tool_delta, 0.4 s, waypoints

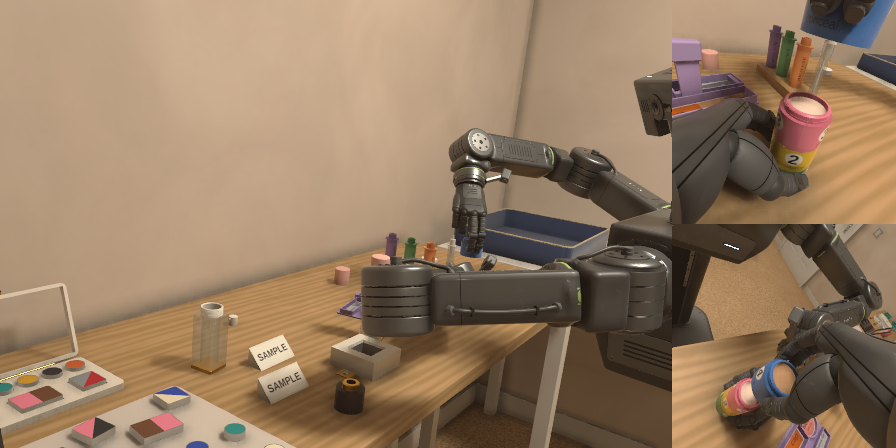R 293 282 1209, 0 100 0, -7 0 -100, 34, tips 12 17 104, 20 64 105, 6 63 105, -9 35 47, -18 35 43. L 291 414 1204, 60 61 52, 65 0 -76, 35, tips 14 -16 104, 20 -62 105, 6 -63 105, -9 -35 47, -18 -35 43. Base. Camera 432, 2 21 98, 100 -10 0

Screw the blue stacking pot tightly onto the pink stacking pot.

R500503524500500487485t504533488i498481495m499483494r500501500l500500500 L499500501500500500485t501467488i498518495m499518494r500500500l500500500 B500500500
